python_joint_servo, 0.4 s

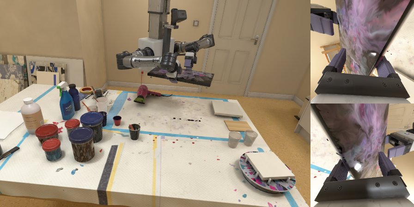R joints 111 64 -100 75 147 -100 2, 507 -404 339, -18 75 -64, -22 61 77, 79. L joints 111 -3 -94 85 85 -42 121, 494 -258 339, 34 -69 -64, -21 61 -77, 79. Torso joints 373. Base. Camera 1114 -1319 725, -56 68 -48, 75 66 5
right.servo_j([1.935, 1.124, -1.741, 1.305, 2.570, -1.742, 0.042])
right.gripper.move(0.079)
left.servo_j([1.941, -0.048, -1.636, 1.487, 1.486, -0.739, 2.105])
left.gripper.move(0.079)
torso.move(0.373)
base.move(0.000, 0.000, 0.000)

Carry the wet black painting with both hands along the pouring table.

right.servo_j([1.936, 1.123, -1.740, 1.304, 2.570, -1.743, 0.042])
left.servo_j([1.941, -0.049, -1.636, 1.486, 1.487, -0.739, 2.105])
base.move(0.000, 0.000, -0.004)
